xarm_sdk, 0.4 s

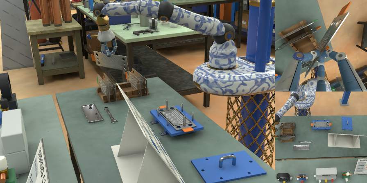R 599 -256 208, -17 -17 -97, -77 -59 24, 0, tips 0 -11 144, 7 3 143, -3 2 144. Base. Camera 1025 1493 703, -29 -88 -37, -94 33 -5
arm.set_servo_cartesian([598.7, -256.4, 207.7, 166.1, -1.9, -52.4])
arm.set_gripper_position(0)
arm.move_thumb(0.0, -10.8, 143.8)
arm.move_index(7.3, 2.7, 142.8)
arm.move_middle(-2.5, 2.1, 144.5)
base.move(0.0, 0.0, 0.0)

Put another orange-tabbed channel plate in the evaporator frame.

arm.set_servo_cartesian([598.9, -334.5, 214.3, 152.4, -2.4, -18.0])
arm.set_gripper_position(116)
arm.move_thumb(0.0, 8.2, 131.8)
arm.move_index(-16.3, -9.5, 123.8)
arm.move_middle(22.4, -13.5, 121.0)
